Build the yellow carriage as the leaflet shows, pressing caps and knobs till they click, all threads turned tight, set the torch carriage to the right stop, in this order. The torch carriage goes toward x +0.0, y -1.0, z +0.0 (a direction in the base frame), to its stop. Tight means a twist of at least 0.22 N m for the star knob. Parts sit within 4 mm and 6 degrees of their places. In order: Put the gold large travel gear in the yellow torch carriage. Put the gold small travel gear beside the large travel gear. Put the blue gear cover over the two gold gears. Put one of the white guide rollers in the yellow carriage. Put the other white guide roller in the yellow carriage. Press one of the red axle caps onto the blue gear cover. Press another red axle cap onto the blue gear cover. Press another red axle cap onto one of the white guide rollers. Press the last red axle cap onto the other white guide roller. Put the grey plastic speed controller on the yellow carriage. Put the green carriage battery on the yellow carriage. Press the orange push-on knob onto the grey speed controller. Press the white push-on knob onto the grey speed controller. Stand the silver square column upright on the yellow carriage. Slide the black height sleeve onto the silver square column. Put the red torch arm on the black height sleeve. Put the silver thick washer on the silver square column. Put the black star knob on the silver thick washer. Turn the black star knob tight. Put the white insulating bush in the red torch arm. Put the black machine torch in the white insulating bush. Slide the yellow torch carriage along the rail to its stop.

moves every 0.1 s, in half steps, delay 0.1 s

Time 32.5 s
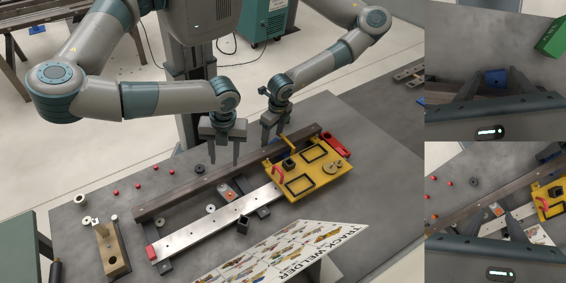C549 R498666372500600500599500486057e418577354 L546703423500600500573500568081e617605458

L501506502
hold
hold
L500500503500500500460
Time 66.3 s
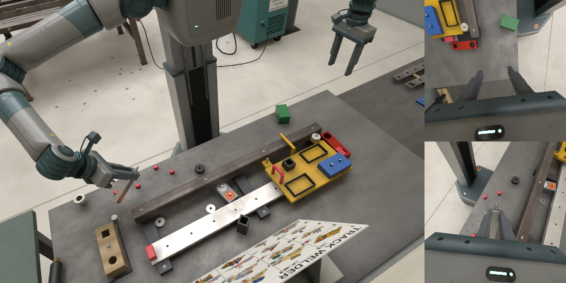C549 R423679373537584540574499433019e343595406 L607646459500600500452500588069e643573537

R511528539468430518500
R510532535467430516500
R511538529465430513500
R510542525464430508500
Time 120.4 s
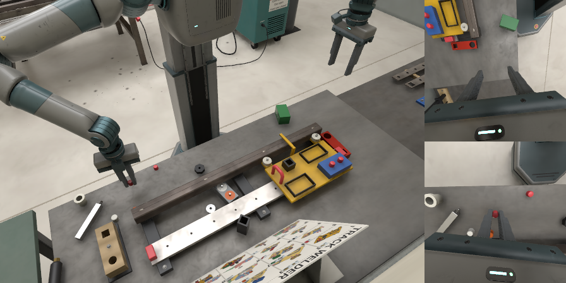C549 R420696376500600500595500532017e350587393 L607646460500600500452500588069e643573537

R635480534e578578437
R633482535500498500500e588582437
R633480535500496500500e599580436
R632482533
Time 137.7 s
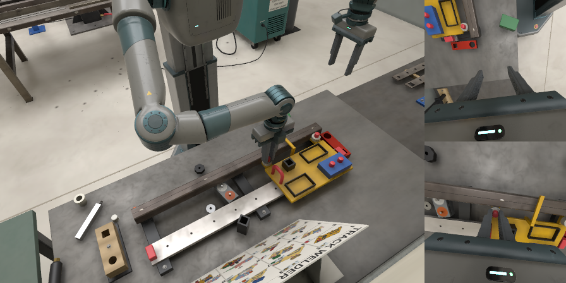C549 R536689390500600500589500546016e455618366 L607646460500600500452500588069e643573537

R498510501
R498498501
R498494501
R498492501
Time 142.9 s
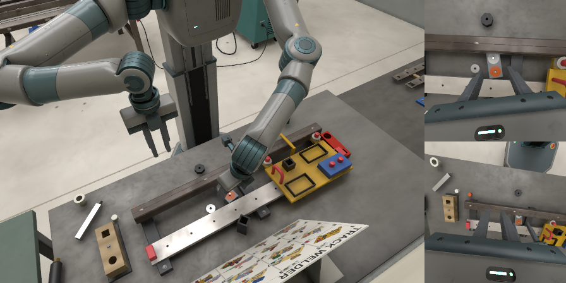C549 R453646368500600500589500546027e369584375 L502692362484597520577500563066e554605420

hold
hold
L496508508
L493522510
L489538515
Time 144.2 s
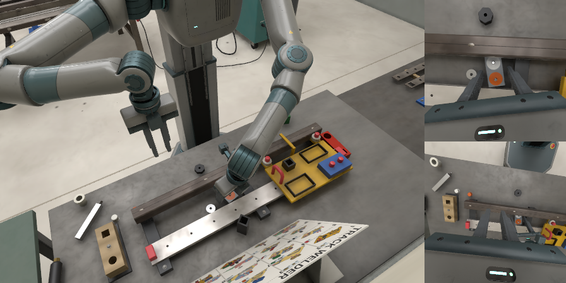C549 R453646368500600500589500546027e369584375 L499703364484597520577500563066e550612422

L501498504500500500460
L501498504500500500460
L501498504500500500460
L500498503498500501490e492496496
L500498503498500501490
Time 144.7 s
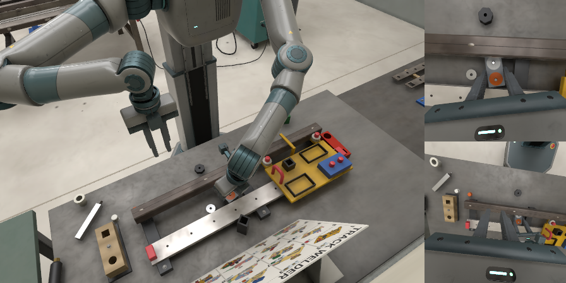C549 R453646368500600500589500546027e369584375 L499703364484597521577500563044e550612422

L500498503500500500490
L501498502500500500500
hold
L502498503
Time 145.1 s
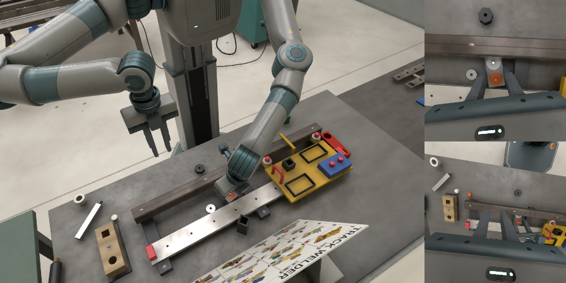C549 R453646368500600500589500546027e369584375 L499703364484596521578500563044e550611422

hold
hold
hold
L497498507500496500500
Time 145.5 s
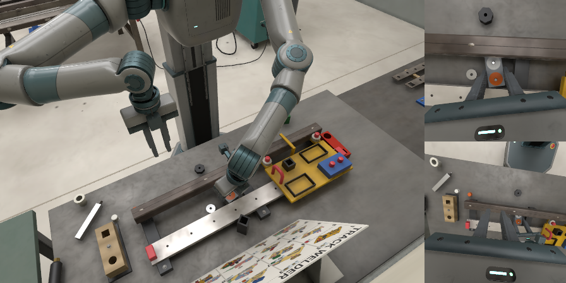C549 R453646368500600500589500546027e369584375 L499703364484596520578500563044e550611422

L496498508500490500500
L495496511500480500500
L497496510498470501500
L500496507498462501500
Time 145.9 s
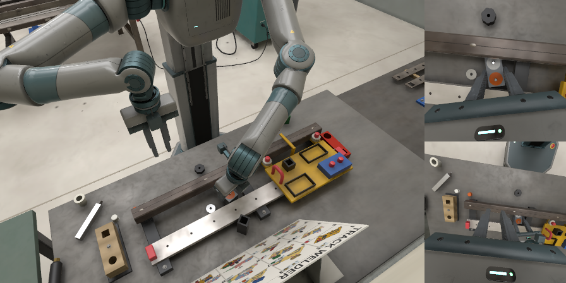C549 R453646368500600500589500546027e369584375 L498703365482597519571500571044e553612423

L502496506500456500500
L501496504500454500500
L501496504500452500500e532500507
L501496502500454500500
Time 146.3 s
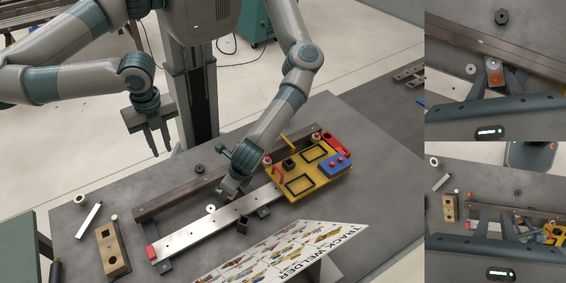C549 R453646368500600500589500546027e369584375 L498703366478597513550500587044e560613424

L503496500500454500500
L504498499500454503500
L506498498500452503500
L506496498501454502500
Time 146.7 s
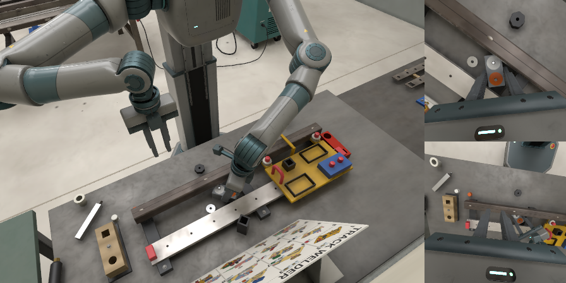C549 R453646368500600500589500546027e369584375 L499703365475597507527500596044e564613426

L505496497500454500500
L503496498500456500500
L503496498500458500500e516500506
L503494500500460500500
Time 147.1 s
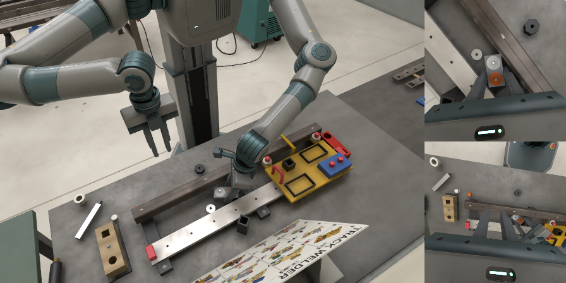C549 R453646368500600500589500546027e369584375 L500703364474597500497500600044e570614428

L503494500500464500500
L501492502498468501500
L503488500498474501500
L501476502500484500500
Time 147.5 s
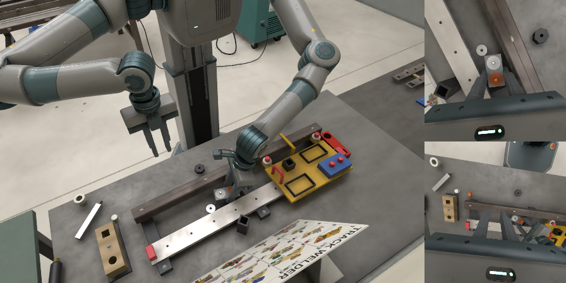C549 R453646368500600500589500546027e369584375 L500702364474597494477500597044e573614429

L501462502500492500500
L500448503
L501434504e512464489
L501414502e519448489
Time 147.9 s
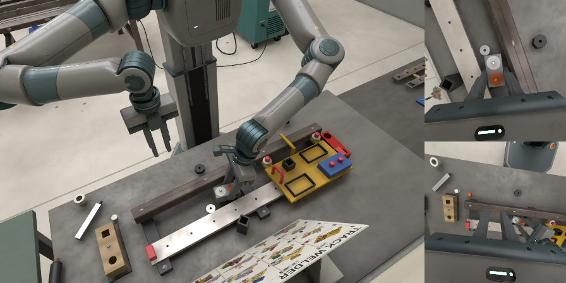C549 R453646368500600500589500546027e369584375 L500696364475597493474500597044e574612429

L505394504e522438486
L519380509500496500500e537434493
L534380517501494502500e550434501
L564398531501492502500
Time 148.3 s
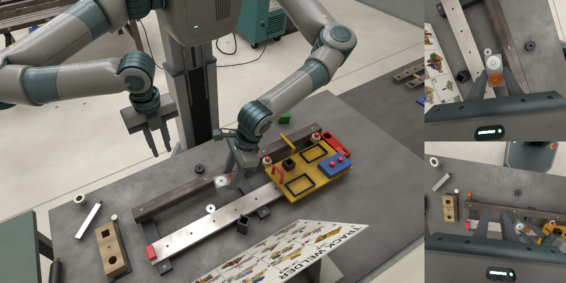C549 R453646368500600500589500546027e369584375 L502676365475597492472500596044e582599427

L591424541501492502500
L610454551500492500500
L620478554502492499500e600484564
L624492556502492499500e598488572
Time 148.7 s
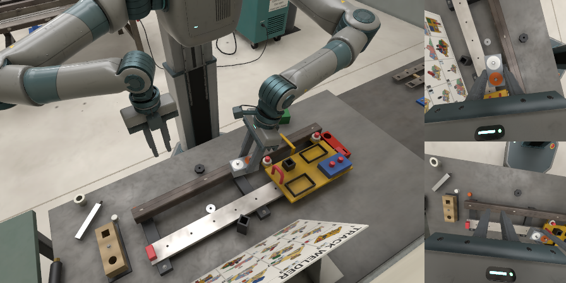C549 R453646368500600500589500546027e369584375 L517667371475596491468501595044e594594433

L626498555503492500500e595490577
L626498555501492502500
L626498555500492500500
L625496558500492500500
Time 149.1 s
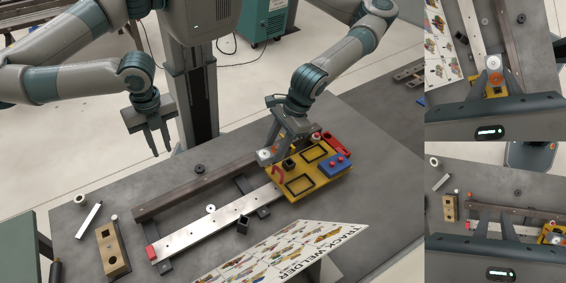C549 R453646368500600500589500546027e368584375 L538667380475596490463500593044e611593446

L625498558502492499500
L625498558502492499500e568488592
L624502556502492499500e562490593
L620514554500492500500e554498592
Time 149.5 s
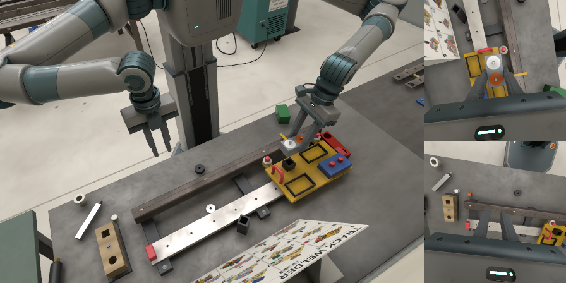C549 R453646368500600500589500546027e368584375 L562667390476597489458500591044e627591466

L613534552500492500500e543506585
L592560542500492500500
L567576531500494500500
L539576516500496500500
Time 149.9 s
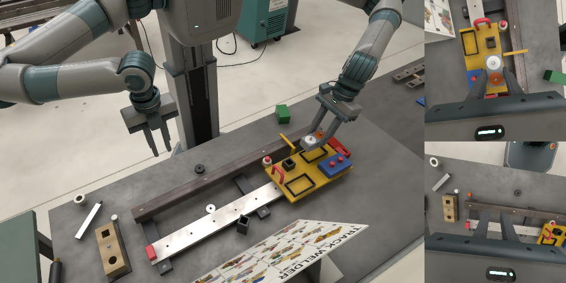C549 R453646368500600500589500546027e368584375 L577674397476596488455500589044e633592478

L519562509
L508538504
L501516504499498498500
hold
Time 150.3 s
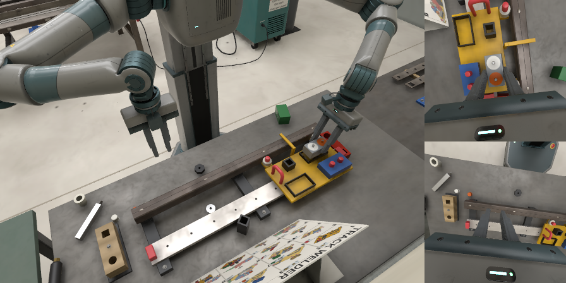C549 R453646368500600500589500546027e368584375 L581684398476596488454499589044e633598481

hold
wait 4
L498498501
hold
hold
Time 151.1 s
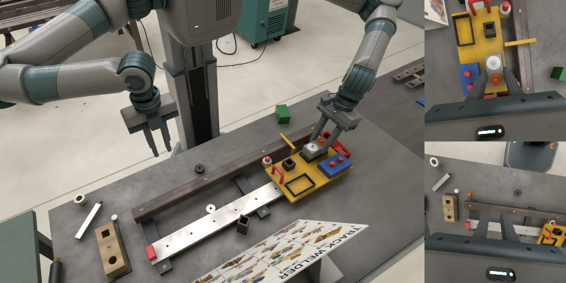C549 R453646368500600500589500546027e368584375 L581684398477597488453500588044e633598481

hold
L498498501488500501500
L497500502478500501500
L498504504478500501500
L498506504
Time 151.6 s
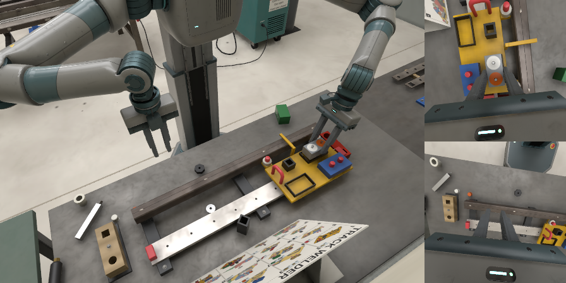C549 R453646368500600500589500546027e368584375 L580684398477596483453504588044e633599484

L500504507
L501502509
L500502507508500501500
L500504503516500501500
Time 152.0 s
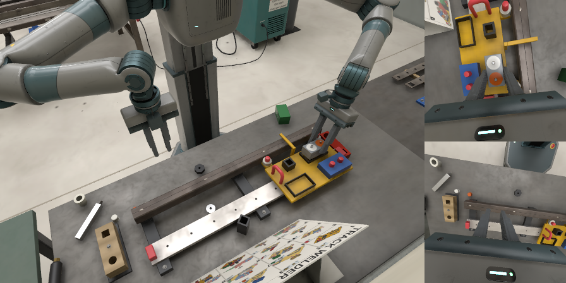C549 R453646368500600500589500546027e368584375 L580686399477595478453509588044e634601487

L500508500520500500500
L500512500514500500500
L500512500509500499500
L500512500
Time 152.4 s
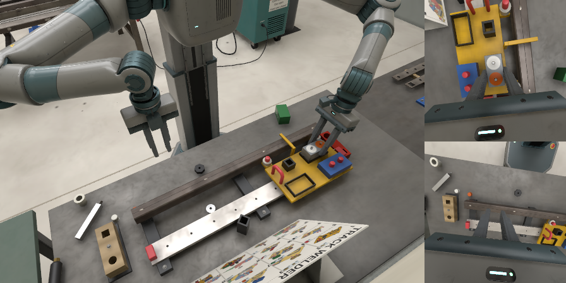C549 R453646368500600500589500546027e368584375 L580687399476596487453501588044e632601482

hold
hold
hold
L500500503500500500510
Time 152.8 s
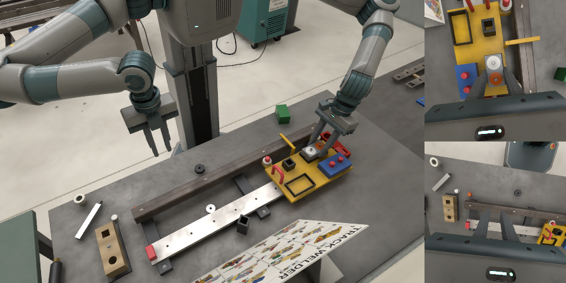C549 R453646368500600500589500546027e368584375 L580689398477597488453500588044e632601481

hold
hold
hold
L500496503
L500482503
